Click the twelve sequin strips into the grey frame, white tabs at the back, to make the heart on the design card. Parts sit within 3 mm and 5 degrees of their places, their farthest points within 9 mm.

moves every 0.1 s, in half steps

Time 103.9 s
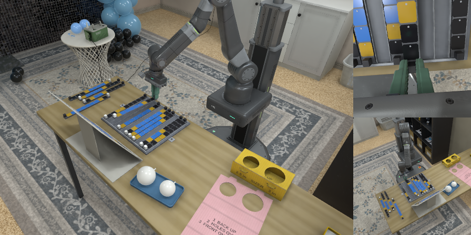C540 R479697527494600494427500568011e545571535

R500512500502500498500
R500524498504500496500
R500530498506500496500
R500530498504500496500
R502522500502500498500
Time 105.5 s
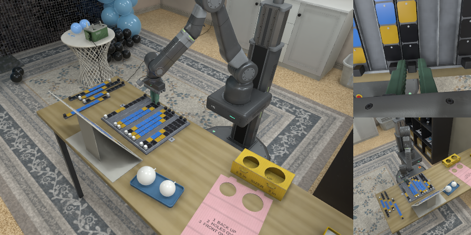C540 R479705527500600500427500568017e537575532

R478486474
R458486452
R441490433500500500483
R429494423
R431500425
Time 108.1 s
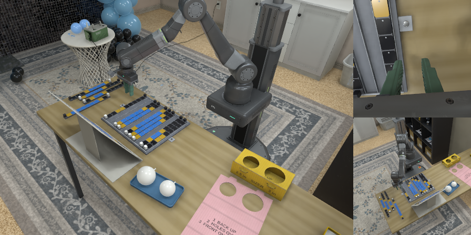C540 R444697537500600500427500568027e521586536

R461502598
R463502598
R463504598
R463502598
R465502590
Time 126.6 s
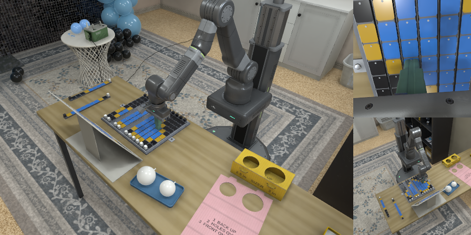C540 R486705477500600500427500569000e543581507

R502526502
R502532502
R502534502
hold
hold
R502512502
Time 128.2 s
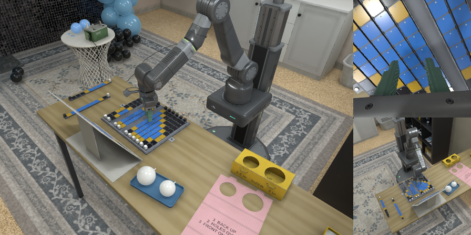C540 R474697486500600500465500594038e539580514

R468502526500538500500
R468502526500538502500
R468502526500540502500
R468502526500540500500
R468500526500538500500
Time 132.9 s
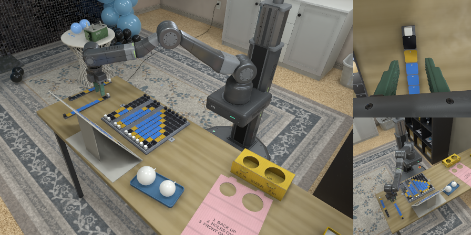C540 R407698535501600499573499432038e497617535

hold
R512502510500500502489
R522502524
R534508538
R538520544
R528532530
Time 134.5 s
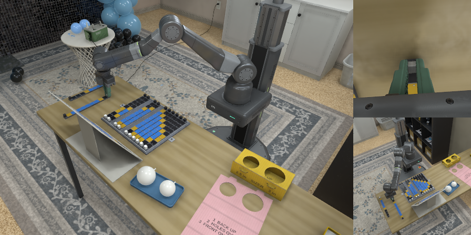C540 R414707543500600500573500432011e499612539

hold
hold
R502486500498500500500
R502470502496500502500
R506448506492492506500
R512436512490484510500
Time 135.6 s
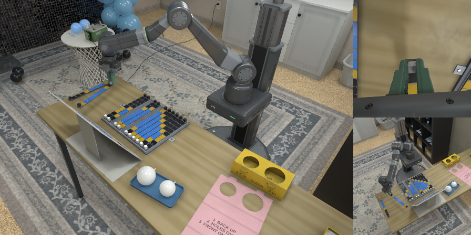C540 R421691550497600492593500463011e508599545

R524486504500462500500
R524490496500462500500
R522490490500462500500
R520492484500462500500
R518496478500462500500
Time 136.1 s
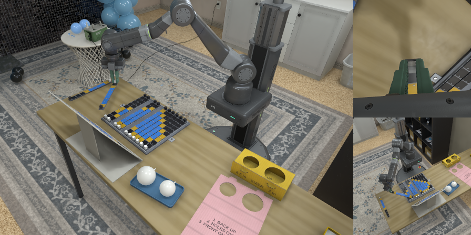C540 R426688548500600492600500498011e511595545

R516500472500460500500
R516502468498460500500
R516502464498462500500
R516504458500462500500
R514506454500462500500
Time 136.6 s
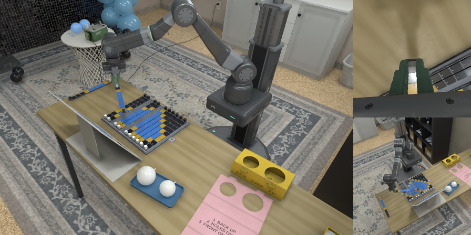C540 R430689538503600492594500534011e513594540

R512508452500462500500
R512508452500462500500
R512508450500460500500
R512508450498460500500
R512508450498462500500
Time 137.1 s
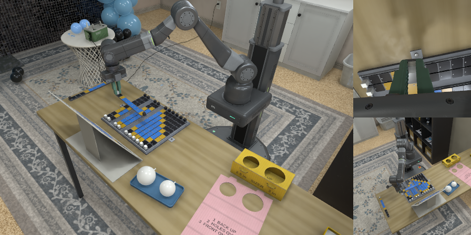C540 R432691525506600493576500565011e513595533

R512508452500462500500
R512508452500462500500
R512506454500462500500
R512506454500460500500
R512504456500460500500
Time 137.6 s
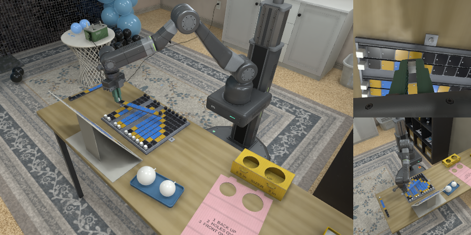C540 R435693512508600496548499588011e514596526

R512504458498462500500
R514502460498462500500
R514504462500462500500
R514502462500462500500
R514502462500462500500
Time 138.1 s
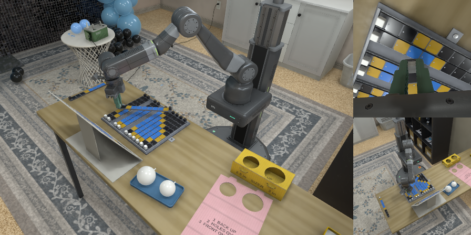C540 R438694502509600499514500599011e515597520

R514502464500460500500
R514504462500460500500
R512504462500462500500
R512504460500462500500
R512504458500462500500
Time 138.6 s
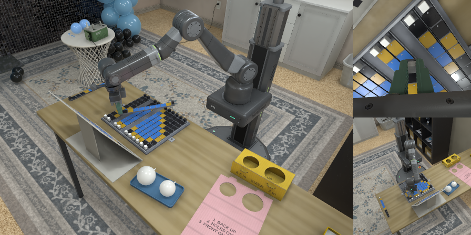C540 R441694493509600502481500598011e517598514

R514504456498462500500
R512506456498462500500
R510506454500460502500
R510508454500460502500
R512506454500462500500
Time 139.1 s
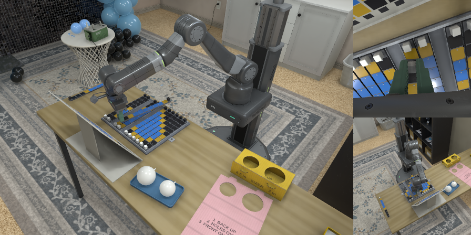C540 R444696479507600505444500583011e519600507

R512506458500464500500
R510504464500468500500
R508504476500478500500
R506502486500486500500
R504500494
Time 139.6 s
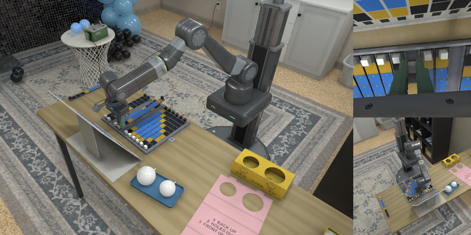C540 R446697472506600506428500569011e520602503

R502500498500498500500
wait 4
R502500502
R500500504
hold
hold
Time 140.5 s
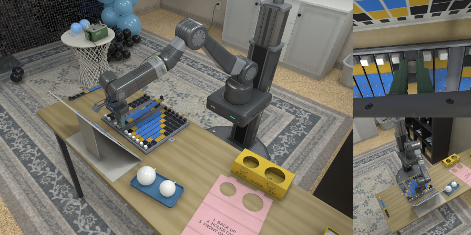C540 R445697472506600506427500569011e520602503

hold
R504512500498500502500
R504524502494500506500
R504530502494500506500
R502526502496500504500
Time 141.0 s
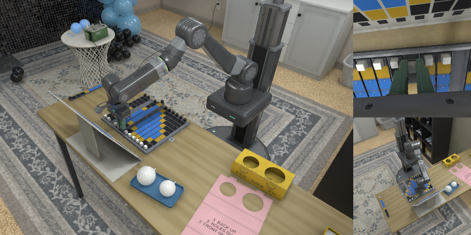C540 R446702473503600503427500569011e520602503

R502522500
R502514500
R502508498498500502500
R500506498
R500502498498500504500
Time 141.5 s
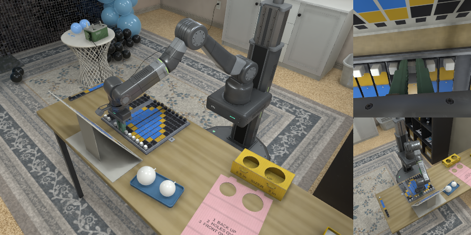C540 R445705472502600502427500569011e519602503

R500500500496500504510
R502500500496500502506
hold
hold
hold
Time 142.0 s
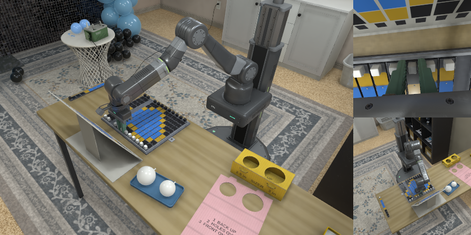C540 R445705472500600500427500568017e520602503

hold
hold
hold
hold
R512492512
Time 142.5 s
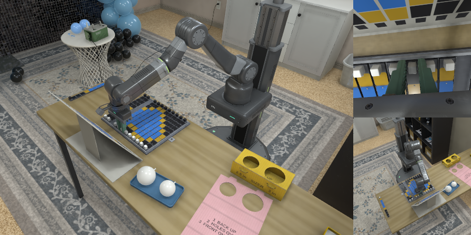C540 R446705472501600500427500568017e520602503

R526486526
R548484548
R563488567500500502483
R573492577
R573498577
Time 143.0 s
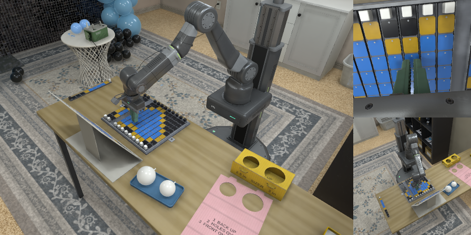C540 R460701488499600500427500568000e528589512

R559508561
R540516540
R520520520
R508520508
R502520502
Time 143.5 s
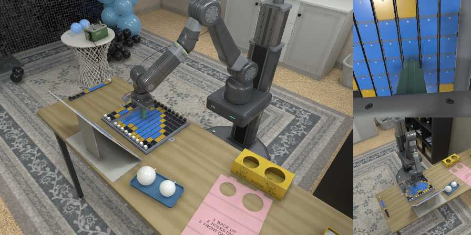C540 R467705495500600500427500568000e532584516

R502520500
R502526500
R502532500
R502534500
hold
hold
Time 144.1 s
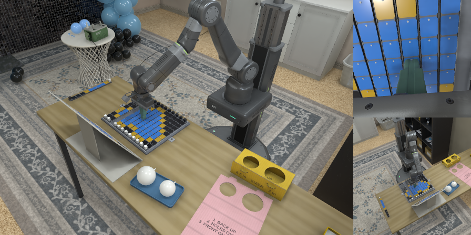C540 R467705495499600500427500568000e531585515

R502512500
R500490502500502498538
R494464510500510500500
R486444518500520502500
R480460528500530500500
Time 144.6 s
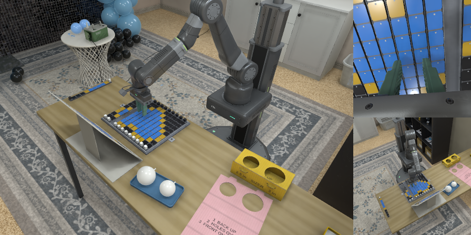C540 R465697498500600500434500575038e534582518

R474484532500536500500
R474500532500540500500
R474500532500540500500
R474500534500538500500
R474500534500538502500
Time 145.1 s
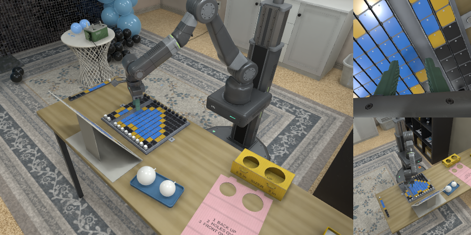C540 R457697507500600500465500594038e530583522

R474502534500540502500
R474502532500540500500
R474502532500538500500
R476502534500538500500
R474502534500538500500
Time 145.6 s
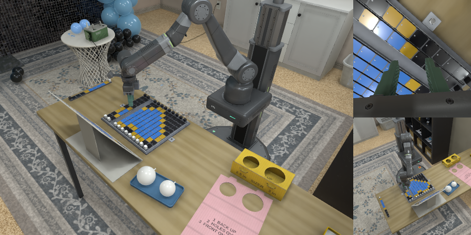C540 R451697515500600500497500600038e525585526

R474502532500538500500
R474502532500538500500
R476500534500538502500
R474500534502538502500
R474500534502540500500
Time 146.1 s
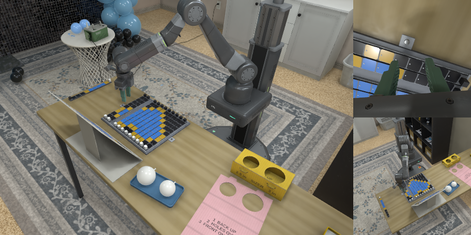C540 R443697523500600500533500595038e520588530

R474502532500540500500
R476502534500538500500
R476500532500538502500
R474502532500538502500
R474500532500538500500
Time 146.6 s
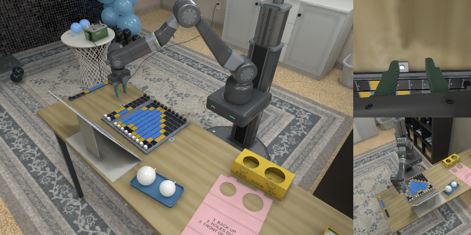C540 R435697533500600500567500574038e515592534

R474502534500538500500
R474502534500540500500
R476500532500540500500
R476500532500538502500
R474500532500538502500
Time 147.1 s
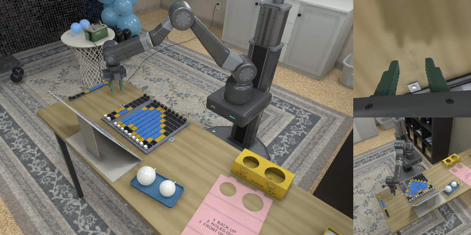C540 R427697542500600500589500546038e510597538

R474500534500538500500
R474502534500538500500
R474502532500538500500
R474500534500538500500
R476502532500538500500
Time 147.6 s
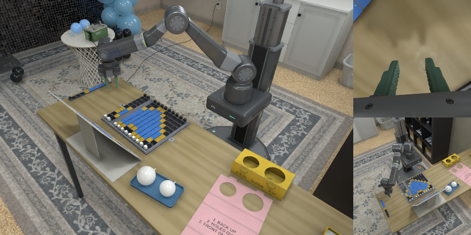C540 R419697551501600500599499512038e505603542

R476500532502540502500
R474500534502540502500
R474500534500538500500
R474502534500538500500
R474502532500538500500
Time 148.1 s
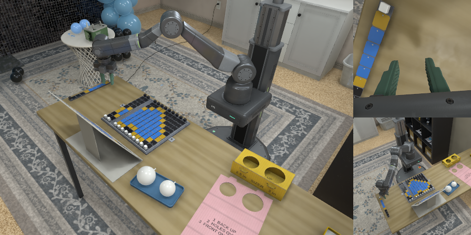C540 R412698559501600500597499475038e499610547

R476500532500538502500
R476500532500538502500
R476500534500538500500
R474502532500538500500
R476502530500536500500
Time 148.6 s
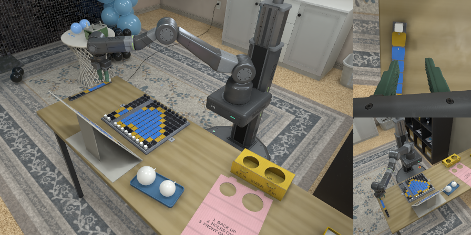C540 R405698568501600500582499443038e494619551

R480500528500532502500
R486500520500524502500
R492500512500514500500
R498502504500506500500
hold
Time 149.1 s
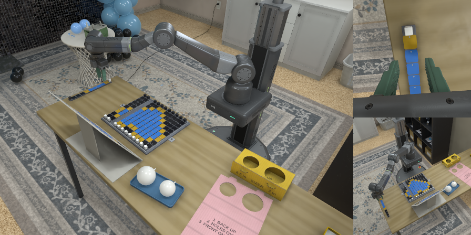C540 R401698572500600500572499431038e491626554

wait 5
R502498500
hold
hold
hold
R514500510500500500489
